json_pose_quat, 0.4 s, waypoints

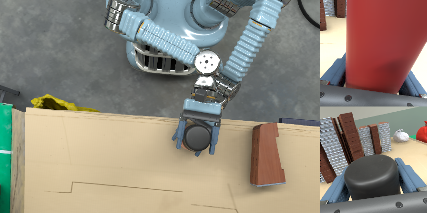R 639 94 236, 99 -8 -7, -8 -100 0, 77. L 636 84 54, 87 -48 -13, -49 -87 0, 78. Camera 632 -3 1139, -10 -1 -99, -9 100 0
{"right": {"position": [0.639, 0.094, 0.236], "rotation": [0.026, 0.731, -0.029, 0.681], "gripper": 0.077}, "left": {"position": [0.636, 0.084, 0.054], "rotation": [0.167, 0.729, -0.189, 0.636], "gripper": 0.078}}

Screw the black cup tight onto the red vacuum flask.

{"right": {"position": [0.637, 0.088, 0.235], "rotation": [0.127, 0.719, -0.136, 0.669], "gripper": 0.067}, "left": {"position": [0.636, 0.085, 0.055], "rotation": [0.165, 0.731, -0.189, 0.635], "gripper": 0.068}}
